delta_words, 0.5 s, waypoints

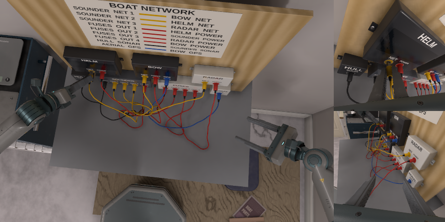R 290 1005 147, -68 58 45, 55 0 83, 74. L -313 1050 355, 54 54 65, 73 -68 -5, 15. Base. Camera 1271, 0 98 21, 100 0 0

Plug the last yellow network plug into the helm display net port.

R near 1 L right 2 away 20 cw 1 close 15 B500500500
